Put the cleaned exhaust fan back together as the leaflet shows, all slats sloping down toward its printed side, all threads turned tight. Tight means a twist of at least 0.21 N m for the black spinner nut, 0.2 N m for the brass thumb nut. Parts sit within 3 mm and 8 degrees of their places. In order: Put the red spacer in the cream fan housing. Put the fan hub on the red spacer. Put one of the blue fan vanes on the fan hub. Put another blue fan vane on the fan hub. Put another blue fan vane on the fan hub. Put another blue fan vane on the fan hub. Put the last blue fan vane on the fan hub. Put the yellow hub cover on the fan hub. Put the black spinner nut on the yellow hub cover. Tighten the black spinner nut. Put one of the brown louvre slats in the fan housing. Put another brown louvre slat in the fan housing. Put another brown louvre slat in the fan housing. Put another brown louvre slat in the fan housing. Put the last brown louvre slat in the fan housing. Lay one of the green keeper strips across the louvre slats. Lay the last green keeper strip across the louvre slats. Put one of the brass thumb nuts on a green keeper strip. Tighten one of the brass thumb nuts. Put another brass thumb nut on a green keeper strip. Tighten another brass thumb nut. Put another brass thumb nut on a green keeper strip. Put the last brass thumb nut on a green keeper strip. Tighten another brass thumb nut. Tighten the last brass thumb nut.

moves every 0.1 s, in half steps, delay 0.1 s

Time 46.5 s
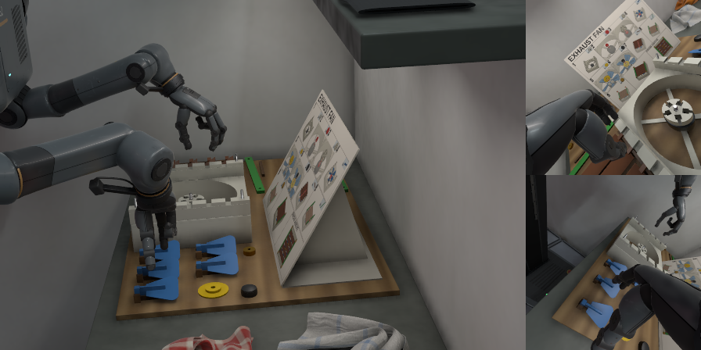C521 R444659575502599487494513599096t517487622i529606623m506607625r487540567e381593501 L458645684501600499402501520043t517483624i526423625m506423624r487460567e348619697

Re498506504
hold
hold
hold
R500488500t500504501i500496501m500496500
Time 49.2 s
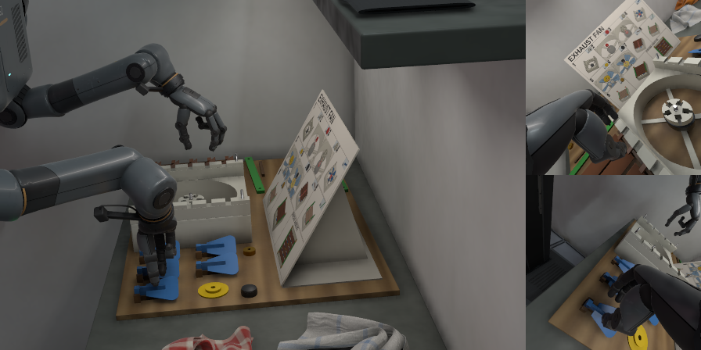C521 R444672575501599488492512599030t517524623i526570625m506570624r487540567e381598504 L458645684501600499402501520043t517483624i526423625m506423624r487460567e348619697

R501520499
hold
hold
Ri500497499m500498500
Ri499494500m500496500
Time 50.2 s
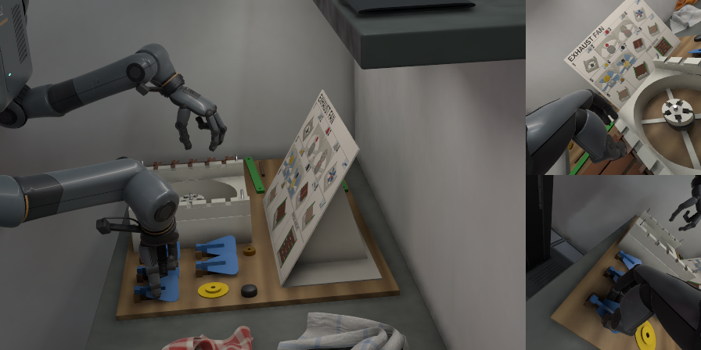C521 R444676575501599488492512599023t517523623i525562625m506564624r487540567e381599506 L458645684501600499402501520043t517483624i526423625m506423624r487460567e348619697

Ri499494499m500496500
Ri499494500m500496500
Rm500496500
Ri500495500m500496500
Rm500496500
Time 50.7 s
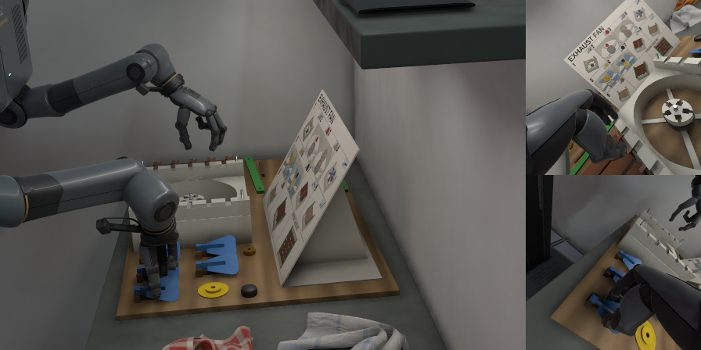C521 R444676575501599488492512599016t517524623i524554625m506558624r487540567e381599506 L458645684501600499402501520043t517483624i526423625m506423624r487460567e348619697

Rm500496500
Rm500496500
Rt500504500i500499500m500500499
Rt500508499i500497499m500499499r500500498
Rt500507500i500501500m500498500r500500499
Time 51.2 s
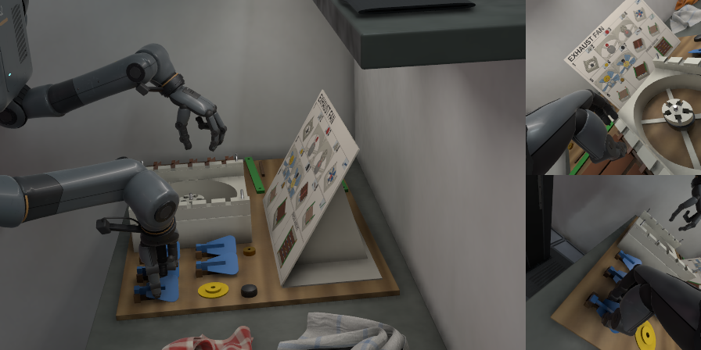C521 R444676575501599488492512599011t517525623i524551625m506554624r487540567e381599506 L458645684501600499402501520043t517483624i526423625m506423624r487460567e348619697

Rt500504500i500499500m500500501
R500500500t501506499i500497499m500499500r500500499
Rm500499499r500500497
Rt501508498i499493498m500496499
R500500500t501510498r500500497
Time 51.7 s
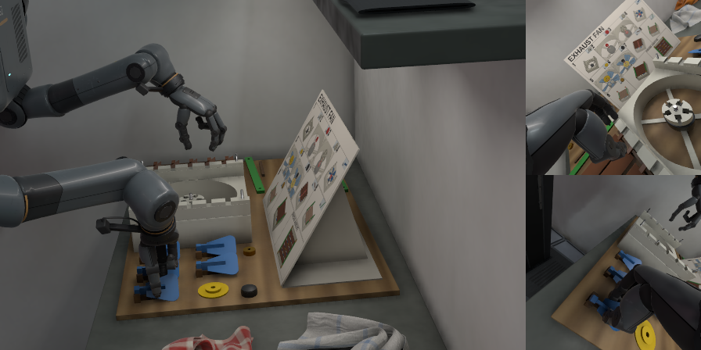C521 R444676575501599488492512599006t517528624i524550624m506551623r487540564e381599505 L458645684501600499402501520043t517483624i526423625m506423624r487460567e348619697

R500498500m500497499r500500497
R500496500t501512498i499493498m500498499
R500494500t501512497r500500497
R500492500
R500490500
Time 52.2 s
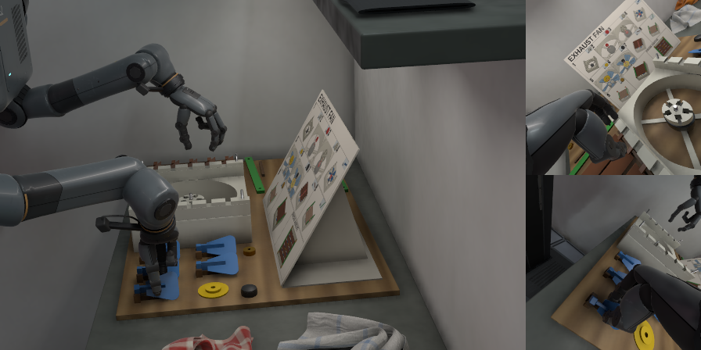C521 R444675575501599488492512599005t516527624i524549624m506550623r487540560e381599505 L458645684500600499402501520043t517483624i526423625m506423624r487460567e348619697

R500486500t502513497r500501498
R500484500
R501484501
R500486500t503513497i500495498r500501499
R500492500
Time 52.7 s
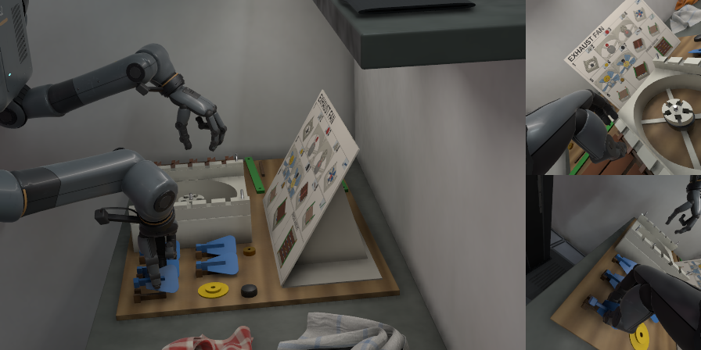C521 R444671575502599488492512599005t516527624i524548624m506550623r487541558e381598504 L458645684501600499402501520043t517483624i526423625m506423624r487460567e348619697

hold
hold
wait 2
R501470501
R502440509499502499500
R507418529497504500500
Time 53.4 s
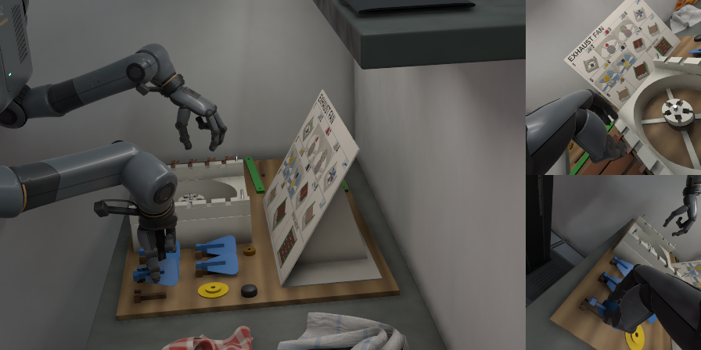C521 R444666575502599488493512599005t516527624i524548624m506549623r487542557e381596503 L458645684500600499402501520043t517483624i526423625m506423624r487460567e348619697

R516410553494506500500
R526430585492508500500
R533458611489510499500e580550570
R537478621487512501500
R537488626487514501500t504514496i500496498r500501499
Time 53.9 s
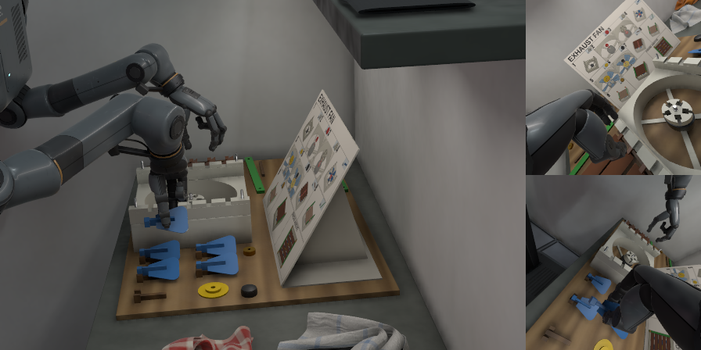C521 R450649596501598480500520598005t516527624i524548624m506549623r487542557e394600510 L458645684501600499402501520043t517483624i526423625m506423624r487460567e348619697

R537492623486514499500
R537492623487512498500
R535492625489512499500
R535494625490512501500
R538500625489512499500
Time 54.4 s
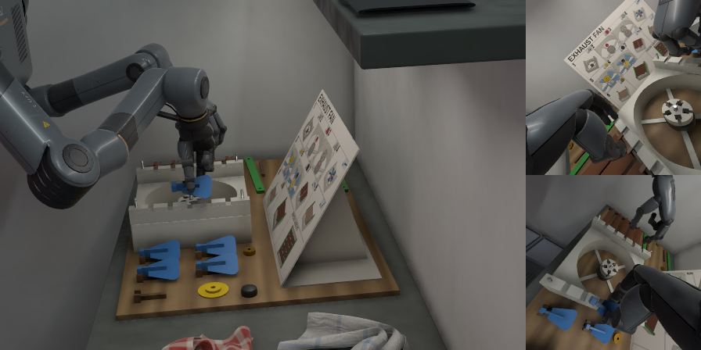C521 R460646630496595468512532594005t517527624i524548624m506549623r486543556e417606541 L458645684501600499402501520043t517483624i526423625m506423624r487460567e348619697

R534510618489512499500e551464621
R527538595493510501500e537464597
R521566568496508501500e513478577
R513574535
R505562512501502499500
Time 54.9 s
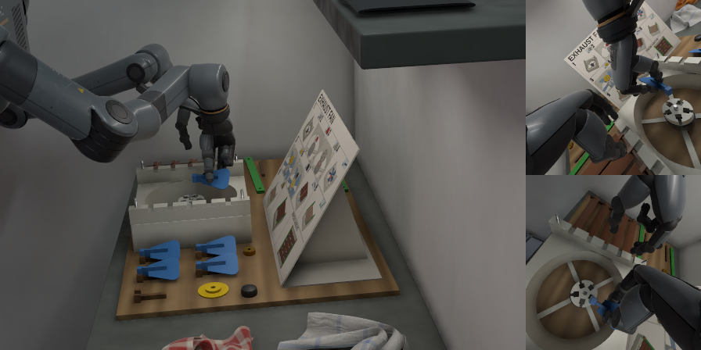C521 R467656655492591459519541589005t517527624i524548624m506549623r486543556e429599571 L458645684500600499402501520043t517483624i526423625m506423624r487460567e348619697

R501538499
hold
hold
hold
hold
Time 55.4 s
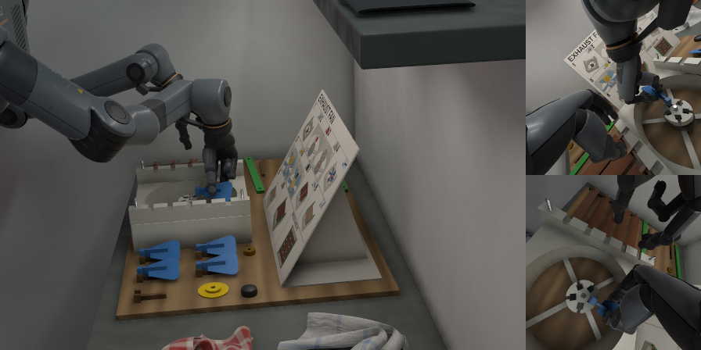C521 R467662656492591460520541589005t517527624i524548624m506549623r486543556e427600574 L458645684501600499402501520043t517483624i526423625m506423624r487460567e348619697

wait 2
R500504500493500498500
R499506501487500495500
R498506504486500494500
R499508501487502495500
R499512501492500497500
